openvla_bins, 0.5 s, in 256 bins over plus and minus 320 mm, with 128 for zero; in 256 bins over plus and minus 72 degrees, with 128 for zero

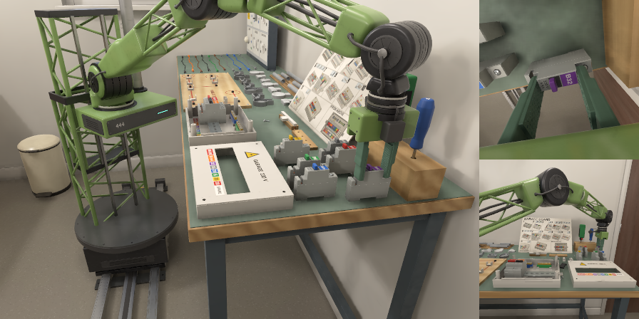R 262 34 657, 1 89 45, 98 -9 15, 44. Base. Camera 377, 0 -90 -45

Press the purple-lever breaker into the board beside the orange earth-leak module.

128 121 125 128 128 128 89 128 128 128
